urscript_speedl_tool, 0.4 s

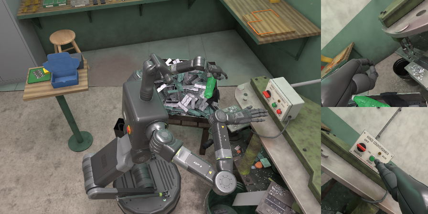R 439 1042 818, 53 84 12, 82 -54 21, 28, tips 56 104 75, 26 140 102, 5 153 102, -17 144 97, -39 120 88. L 361 1142 1259, 20 98 6, -93 21 -29, 0, tips 33 -78 95, 29 -110 121, 5 -40 64, -10 -38 58, -22 -38 54. Base. Camera 2017, -2 74 67, 100 2 0

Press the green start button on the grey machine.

speedl(in_tool([0.027, -0.003, 0.014, 0.06, 0.09, -0.15]), a=5) # right
rq_move(181) # right
set_thumb([0.000, 0.000, 0.000]) # right
set_index([0.000, 0.000, 0.000]) # right
set_middle([0.000, 0.000, 0.000]) # right
set_ring([0.000, 0.000, 0.000]) # right
set_little([0.000, 0.000, 0.000]) # right
speedl(in_tool([0.068, 0.085, 0.188, 0.00, 0.00, 0.00]), a=5) # left
rq_move(255) # left
set_thumb([0.000, 0.000, 0.000]) # left
set_index([0.000, 0.000, 0.000]) # left
set_middle([0.000, 0.000, 0.000]) # left
set_ring([0.000, 0.000, 0.000]) # left
set_little([0.000, 0.000, 0.000]) # left
set_base([0.000, 0.000, 0.000])
